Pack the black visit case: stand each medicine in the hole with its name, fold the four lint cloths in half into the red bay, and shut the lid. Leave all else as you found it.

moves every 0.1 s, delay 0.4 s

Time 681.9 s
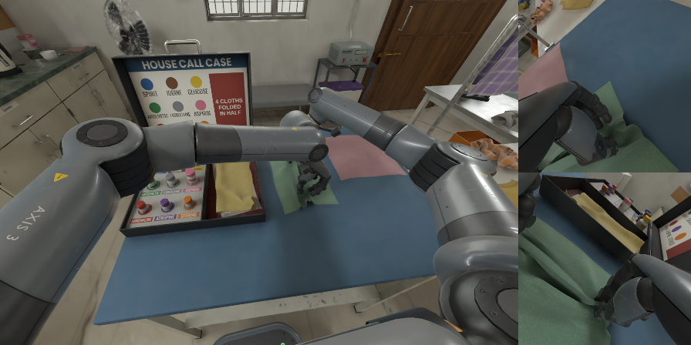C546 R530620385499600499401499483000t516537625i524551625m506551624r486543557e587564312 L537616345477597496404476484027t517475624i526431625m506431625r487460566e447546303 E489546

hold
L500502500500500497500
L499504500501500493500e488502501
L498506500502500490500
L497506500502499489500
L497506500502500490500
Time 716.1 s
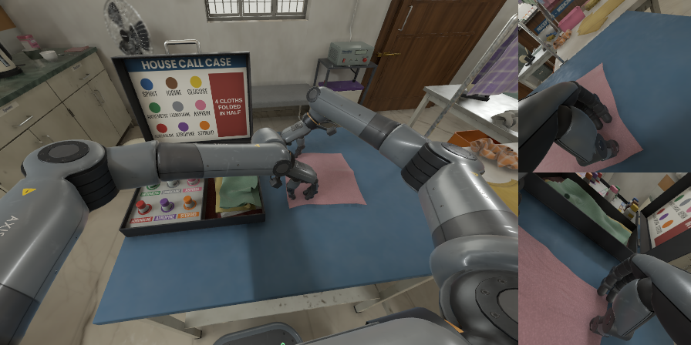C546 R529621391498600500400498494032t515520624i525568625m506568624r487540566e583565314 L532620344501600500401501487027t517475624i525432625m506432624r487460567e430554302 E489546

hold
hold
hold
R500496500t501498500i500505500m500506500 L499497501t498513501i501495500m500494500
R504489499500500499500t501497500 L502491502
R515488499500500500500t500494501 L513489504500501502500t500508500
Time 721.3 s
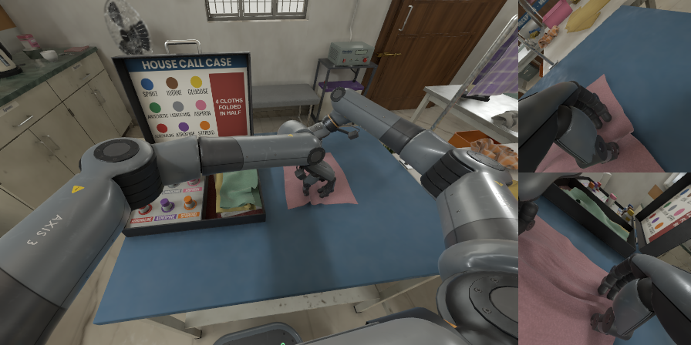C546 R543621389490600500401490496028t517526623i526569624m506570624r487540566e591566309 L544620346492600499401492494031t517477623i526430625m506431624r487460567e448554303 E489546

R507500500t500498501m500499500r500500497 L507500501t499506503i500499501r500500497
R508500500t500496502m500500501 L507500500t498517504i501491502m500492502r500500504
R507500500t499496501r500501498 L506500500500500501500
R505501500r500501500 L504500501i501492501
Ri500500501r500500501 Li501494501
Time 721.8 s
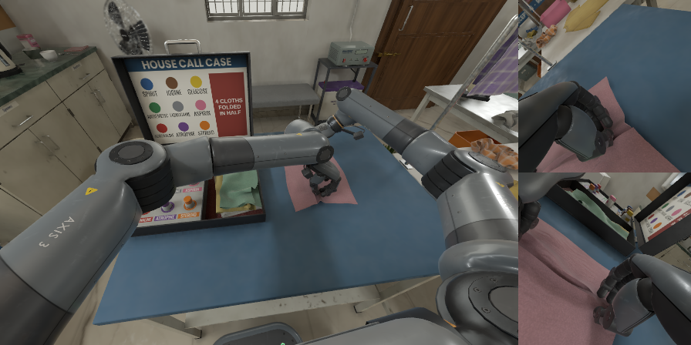C546 R547621389488599499401488495015t518534622i525564624m506565623r487540562e592566308 L548620347490600499401490494004t518460620i525440623m506439623r487460562e453555302 E489546

Rt500497501r500500503 Li501494501m500498501
R500500500 L500500500
Rr500500502 Li501494501m500498501
Ri500499500m500499500
Rr500499501
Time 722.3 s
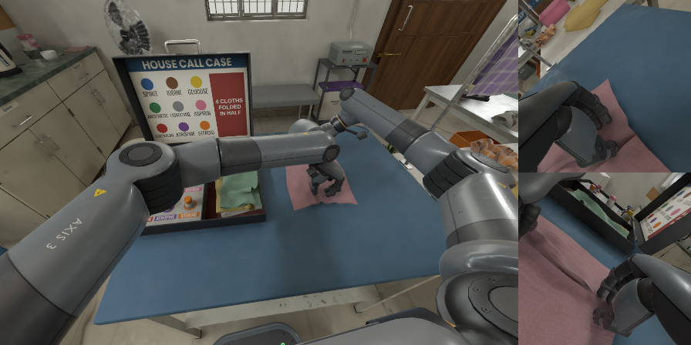C546 R549621389488599499401488495017t517532622i525564624m506565624r487541561e592566308 L550620347490599499401489494026t516475623i525433624m506432624r487460567e457555301 E489546

hold
Rr500500501
R500497500500500498500 L500497501500499498500
R500491500501499496500 L499492500500497495500
R495485500501499495500i500502500m500501501r500500502 L494488499501496493500i500501500
R489483499501499493500t500495500i501506500m500505500 L487486498501495492500i500503500m500501500
R484487498 L481490496500496494500
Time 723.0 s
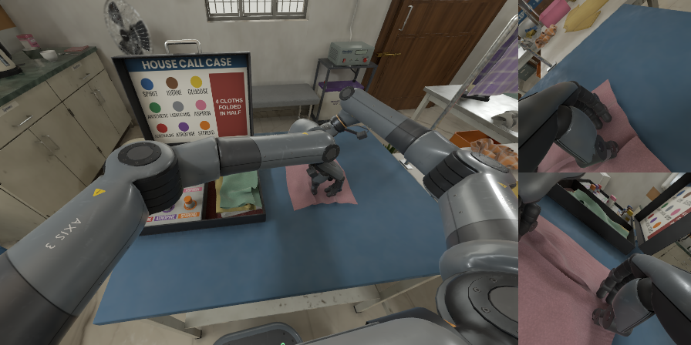C546 R549621389489599499401489496017t517531623i525563625m506564624r487540564e592566308 L550620347490599499401490494029t516476623i526430625m506431625r487460567e456555301 E489546

R479494498500500498500m500503500 L477497495
R477500498 L476500495
R477501498 L476501494e475495498
R480504497e496500503 L477504494
R483509497 L479508495
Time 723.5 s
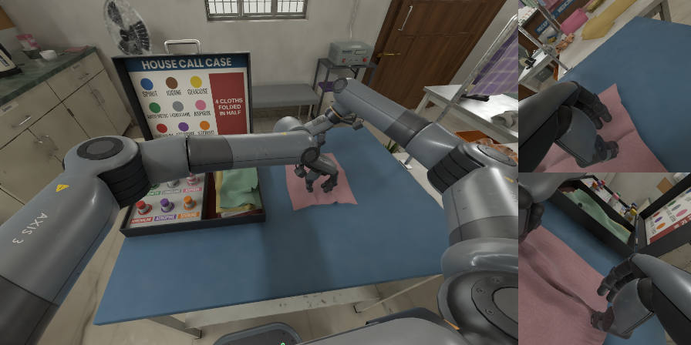C546 R544614388498600500400498494027t517525623i525569625m506569624r487540566e593562308 L544614346501600500401501487029t516476623i526430625m506431625r487460567e443553303 E489546

R488511498 L485510496
R493511499 L492510498
R497506500 L497506500
L499502500
hold
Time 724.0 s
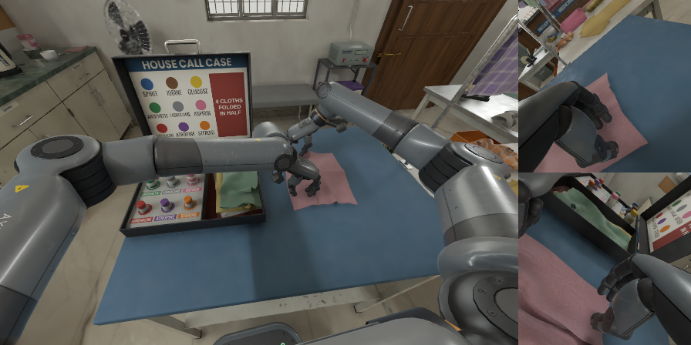C546 R533617387499600500400499494028t517525623i526569625m506569625r487540566e590563310 L532617343502600500401502487029t516476623i526430625m506431625r487460567e430552302 E489546

hold
R500501500 L500501499
R500503500 L500503499
R500505500500500501500 L500504499
R499505499 L500504498501500500500
R499504499 L500504498
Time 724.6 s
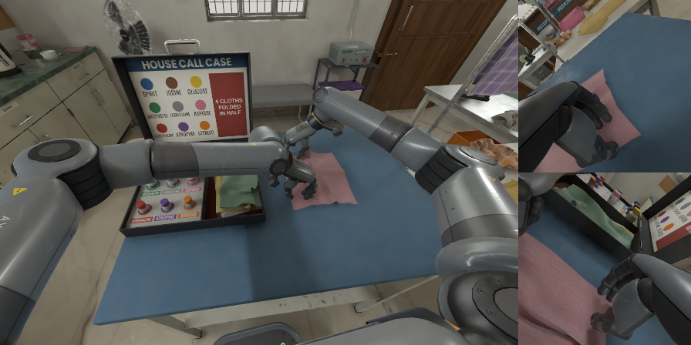C546 R532619387499600500400499494028t517525623i526569625m506569625r487540566e589565310 L530619343501600500401501487029t516476623i526430625m506431625r487460567e428553301 E489546

hold
R500502500 L499503499
Lm500500499
Rt500500501
L500503499i500501499
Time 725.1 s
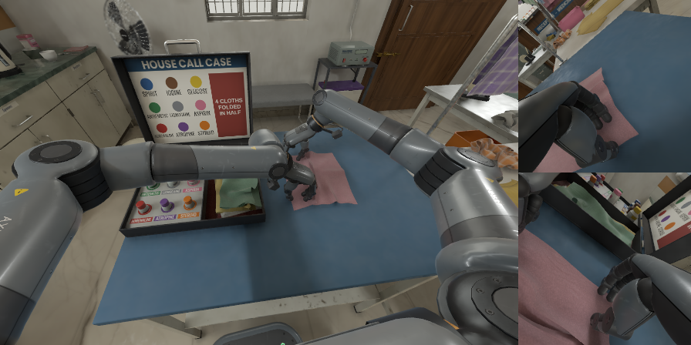C546 R532621387498600500400498494029t517524623i526569625m506569625r487540566e589566310 L530620343501600501401501487029t516476623i526431625m506431625r487460567e428554301 E489546

R499503500 L499503499
R497503500 L497503499
R494503499 L494503499
R490503499 L491502498t501501501m500500501
R487503499t500503499 L488502499
R484503499t500506499 L486503499t501502501
R484503499t500508499 L486503499i500500501
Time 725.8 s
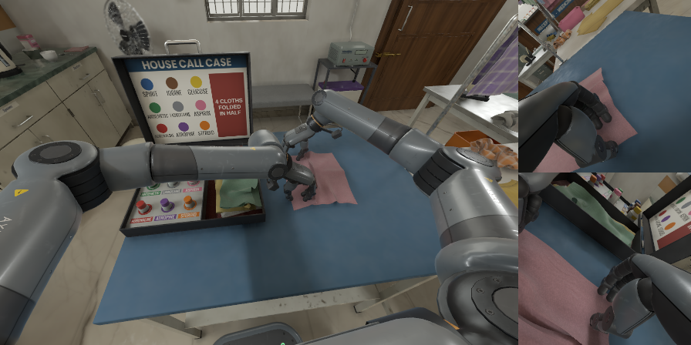C546 R531621387498600500400498494029t517523624i526569625m506569625r487540566e589566311 L530621343501600501401502487027t516475623i526431624m506431624r487460567e427554301 E489546

R485503499t501509499 L486503500m500502499
R485503499t501509498 L486503499t500502500
R485503498t501510498 L486503499m500503499
R486503498t501509498 L487503499m500501500
R489502499t502508499 L489503500t499500500i500505499
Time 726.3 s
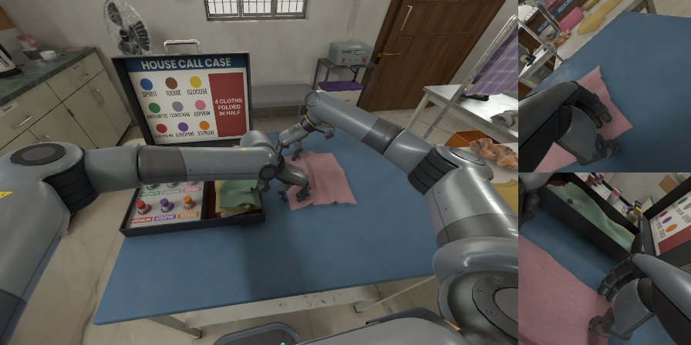C546 R525621387499600500400499494034t516519624i526569625m506569625r487540566e586566312 L524620342502600501401502487028t517475624i526431624m506429625r487460567e422554300 E489546

R492502499 L493503500t500499500i499506499
Rt501504499m500501500 Li499507498m500499500
R498502500 Li499507498
Rt501502500 L498503500
Rt501501500m500502500 Li500501500
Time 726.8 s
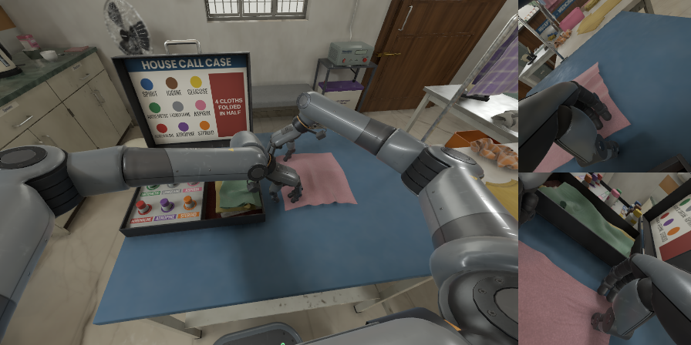C546 R519621386499600500400499494026t516526623i526569625m506568624r487540566e584567313 L519620341502600501401502487031t517476624i526427626m506432624r487460567e417554298 E489546

Rt501500500 Lt500501500i500498501
Rm500501500 Li500497501
Rt500499500 Lm500501500
Rt500497501i500502500m500501501 L499502500t500504500i500496500m500499500
R501497500t500490501i501507500m500507500 L501497501t500510500i501490500m500493500
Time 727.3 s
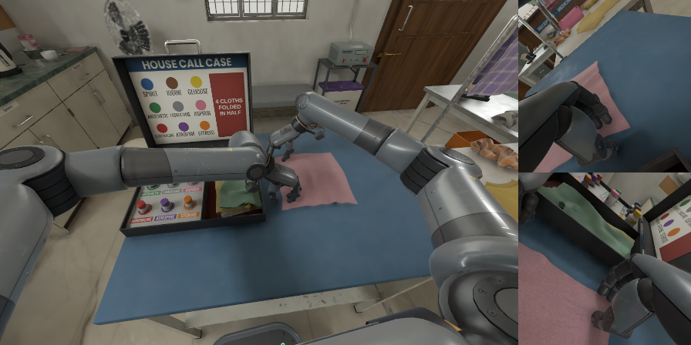C546 R518621386498600500400498494025t517528623i526569625m506569624r487540566e584567313 L518621341501600501401501487026t517475624i525434624m506430624r487460567e417554298 E489546

R503490501t500488501i501508500m500508500 L504490502t500513500i501487500m500490500
R511488502500499499500 L513488504t500507500i501492500m500493500
R519491502500498499500t500496500 L523492505t500502500i500499500m500498500e522495508
R525495503500498500500e506493499 L529496507t500499500
R527498504500498500500t500501500 L531499508500500501500
R526499504500497499500 L531500507t500499500
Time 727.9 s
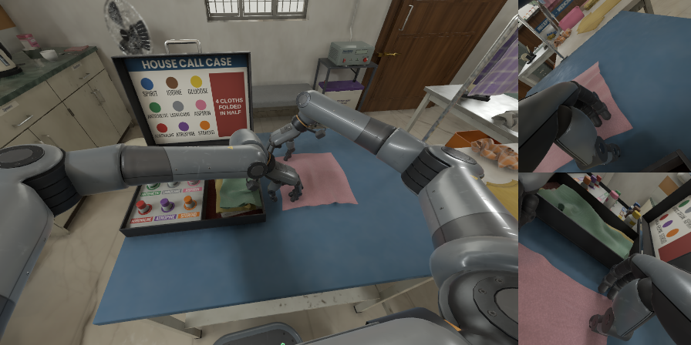C546 R519619386498600500400498494040t517519624i526575625m506575624r487540566e585566312 L519619341501600501401501487043t517483623i526424624m506424624r487460567e417553298 E489546

R526500503 L530500507
R525501503500498500500 L529500507
R525504503500498500500 L529502507501500500500
R520506502 L523504505
R513506502 L514506503
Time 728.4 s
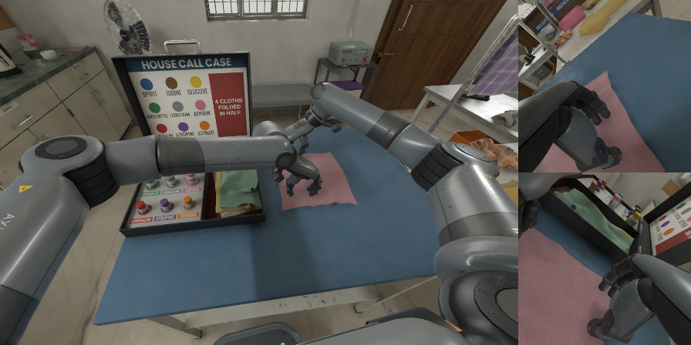C546 R532617388499600500401499490046t517516624i526578625m506578624r487540566e587564311 L534617345500600500401500487046t517485623i526422624m506422624r487460567e432553302 E489546

R505503501 L506504501
hold
hold
R500500500
hold
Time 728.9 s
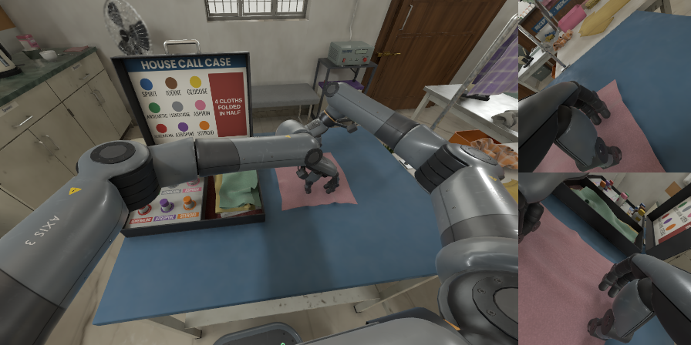C546 R543619389499600500401499487045t517516624i526578625m506578624r487540566e588564310 L547618348500600500401500487046t517484623i526422624m506422624r487460567e447556302 E489546

R500501500 L500501500
R499502499 L499503500
R499504499 L499504500
R499505500 L499505500500500499500
R499505500 L499504500
L499503500
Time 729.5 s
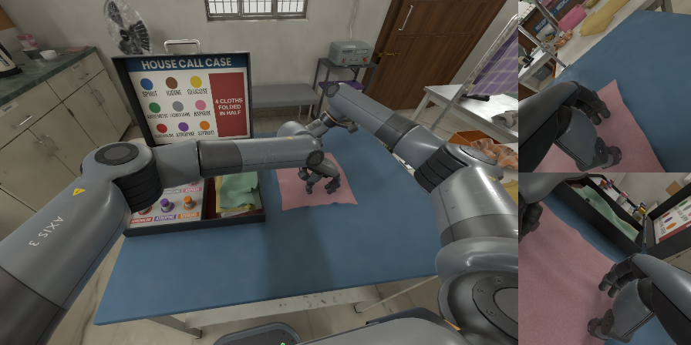C546 R544619389499600500401499487045t517516624i526578625m506578624r487540566e589564310 L548619348500600500401500487046t517484623i526422624m506422624r487460567e447556302 E489546

R500502499
hold
hold
Rt500505500i500496500m500496500 Lt500496500i500504500m500504500
Ri500495500 Lm500505500
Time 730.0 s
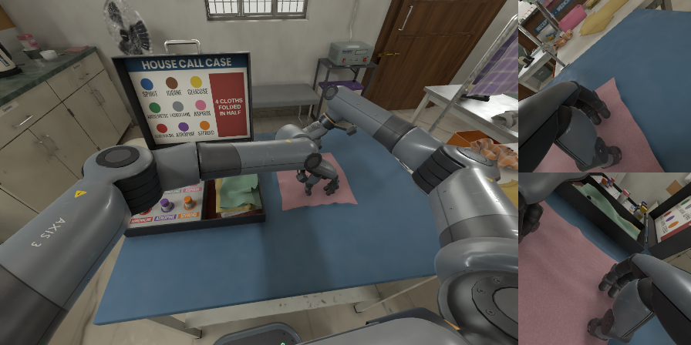C546 R543621389499600500401500487045t517516624i526577625m506578624r487540566e588565311 L547621348501600501401501487045t517484623i526422624m506422624r487460567e447557302 E489546

Rm500495500 Lt500495500i500504500
Rt500506500i500495500m500495500 Li500504500m500505500
Ri500495500m500495500 Lt500495500i500504500m500505500
Rt500506499i500495500m500495500 Lt500495500i500504500m500505500
Rt501507499i499494500m500495500 Lt500494500i500504500m500505500
Rt501507499i499494499m500495500 Lt500499500i500504500m500505500
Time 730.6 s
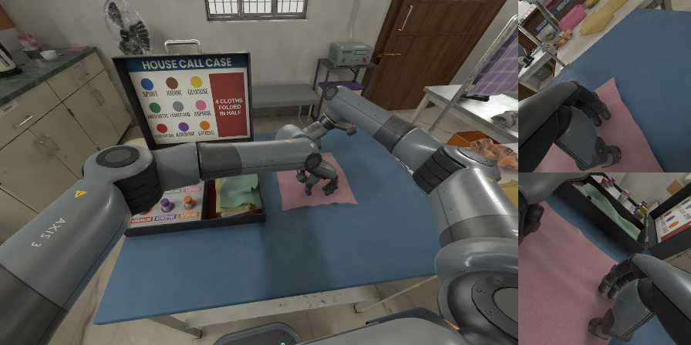C546 R544621389500600500401500487040t516517624i526574625m506574624r487540566e588565311 L547621348501600501401501487041t517483624i526426624m506426624r487460567e447557302 E489546

R501502501i499494500m500495500 Li500504501m500505500
Rt500503500i499494499m500495500 Li500504501m500505500
Rt500503500m500495500 Li500505500m500506500
Rt500503500i499493499m500495500 Li499507500m500506500
Rt500504500m500495500 Li499507499m500506499
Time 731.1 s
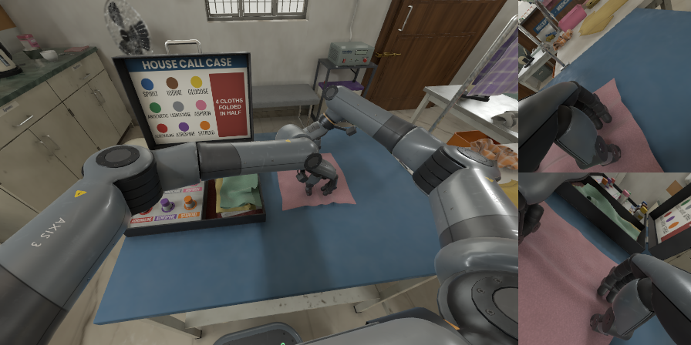C546 R543621389499600500401499487027t517524623i525568625m506567624r487540566e589565311 L547621348501600501401501487033t517482624i525432624m506432625r487460567e447557303 E489546

Ri500495500m500495500 Li499507499m500502499
Rt500504500i499494500m500495500 Li499507499
Rt500504500i499493500m500495500
Rt500504500i499492499m500495500 Li500504500
Rt500504500i500497499m500495500 Li500504500
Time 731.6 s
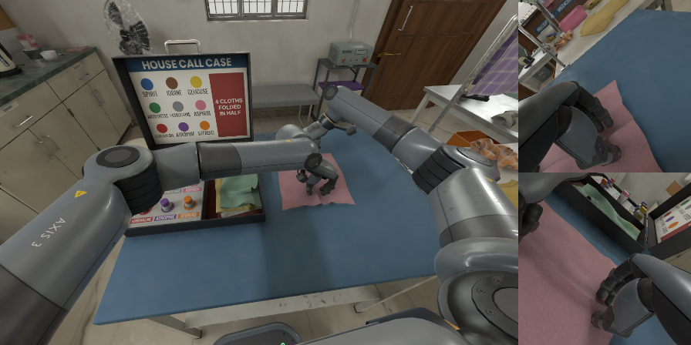C546 R543621389499600500401499487017t517528623i525563625m506559625r487540566e588565311 L548620348501600501401501487027t517482624i525440625m506438625r487460567e447557302 E489546

Rt500504500m500494500 Li500504500
Rt500505500 Li500505499
Rt500505500m500499499 Lt500492499i500502499m500502499
Rt500506500 Lt500488499i500502499m500504499r500500497
Rt500507500m500499499 Lt501487498i500502499m500505499
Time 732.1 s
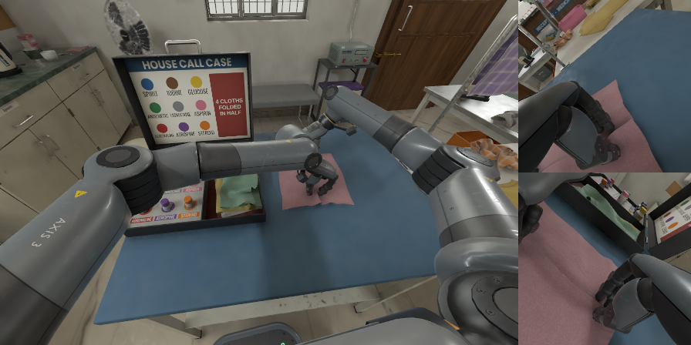C546 R543621389499600500401499487005t517534623i524558626m506552625r487540566e588565311 L547621348501600501401501487021t517481624i524448625m506439624r487460567e447557302 E489546

Rt500504499i500497499m500496499 Lt501488498i500503499m500504499r500500497
Rt500508497i499493498m500493497r500500499 Lt501491498i500503499m500503499r500500497
Rt501511496i499491498m500491497r500500497 Li500503500m500502500r500500497
Rm500492497 Lm500502500r500500497
Rr500500497 Lt500494499i500503499m500502500r500500497
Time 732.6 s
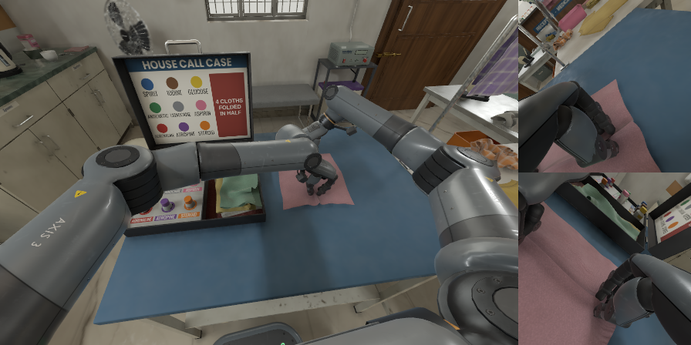C546 R544621389499600501401499487002t517538625i525559625m506552625r487540566e588565311 L547621348501600501401501487010t517474623i524452624m506442623r487460564e447557303 E489546

Rr500500497 Li500504499
Rt501513496 Lm500502500r500499497
Rr500500497 Lt501493499
Rt501516494i499493497m500491495 Lt501489497i500505498m500504499
R500502500t502519493i499491496m500490494r500501497 L500500501t501485496i499506497m500505498r500499499
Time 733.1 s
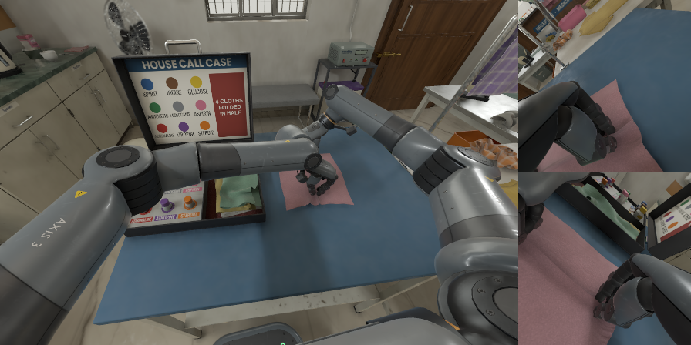C546 R543621389499600501401500487000t517537624i524556625m506550626r487541563e588565311 L547621348501600501401501487003t517469622i523453624m506446623r487460560e447557303 E489546

R500500500t502520493 L500498501
R500498500r500501498 L500496501t502485496r500499499e501494501
R500496500r500501498 L500495500m500502499
R499495500 L500494500
R500494500r500501499 L500494500m500502499
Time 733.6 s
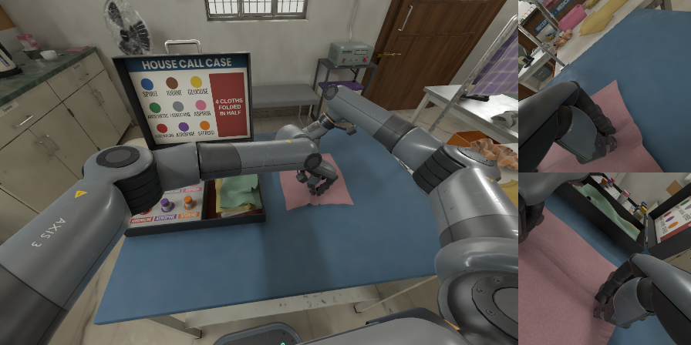C546 R543621389500600500401500487000t517536624i524555625m506549626r487541559e588565311 L547621348501600500401501487000t517468623i523454623m506450622r487458557e447557302 E489546

R500494500m500492496 L500494500
R500494500 L500495499
R500494500 L500495499
R500495500 L500495500
R500496500 L500496500
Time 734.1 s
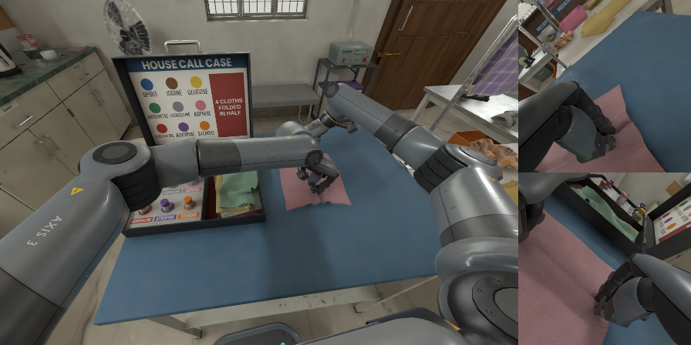C546 R543619389499600500401500487000t517541623i524554624m506544622r486542556e589565310 L547618348501600500401501487000t516468623i523454623m506451622r486457556e447555302 E489546

hold
R500499500 L500499500
hold
hold
R500495500 L500495499
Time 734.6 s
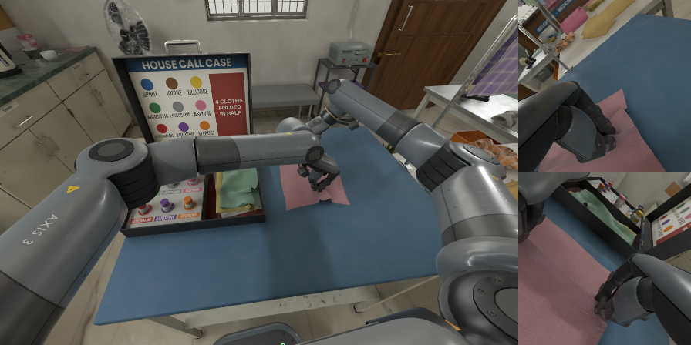C546 R543616389499600500401499487000t517541623i524555624m506543622r486543556e589564310 L547616348501600500401501487000t516468623i523454623m506452621r486457556e446554302 E489546

R499490499t502517493i499491497m500496498 L500490499500500501500t502483495i499507497m500503499
R499486499t502518493 L499486500
R499483500 L499484500i499508497
R498482500e500490503 L499483500t503483495m500503499
R498482500 L498482500
R497482499 L498482499t503483494
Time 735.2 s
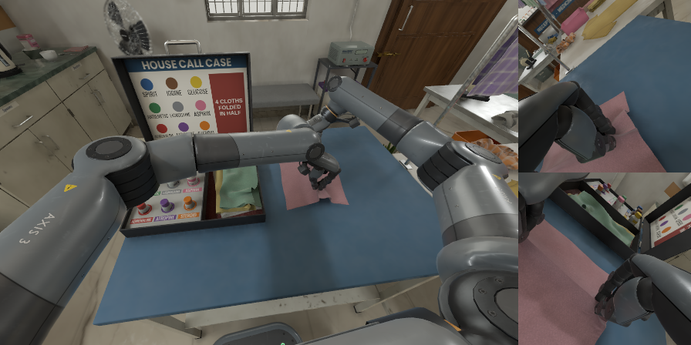C546 R543614389499600500401499487000t517541623i524555624m506543622r486543556e589563310 L547613348500600500401500487000t516468623i523454623m506452622r486457556e446553302 E489546

R496483499 L497483498m500504498e496490500
R494484499 L494484499e494490500
R491485499 L491484499e492489500
R488486499 L489487498e488492499
R486488498 L487488498
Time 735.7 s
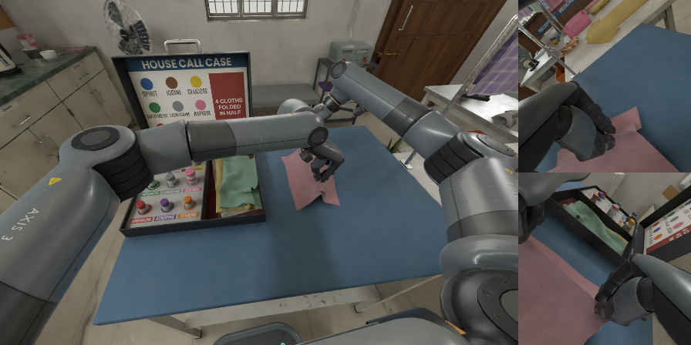C546 R542604389499600500401499487000t517541623i524555624m506543622r486543556e590558311 L547604348500600501401500487000t515466623i523453624m506452622r486457556e445549303 E489546

R485490497 L485490497
R485491498 L484492497
R484492498 L484493498
R483494498 L484493498
R483495498m500496497 L483495497
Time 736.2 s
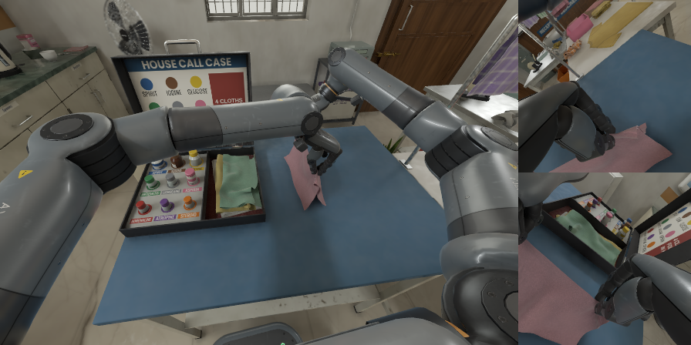C546 R537596388500600500401500487000t517541623i524555624m506543622r486543556e589555311 L542596347500600501401500487000t515466623i523453624m506452622r486457556e439544302 E489546

R483496497 L483496497499500501500
R483497497 L483497497
R483498497 L483498497
R482499497 L482499497e483498495
R482500498 L483500497e485496495
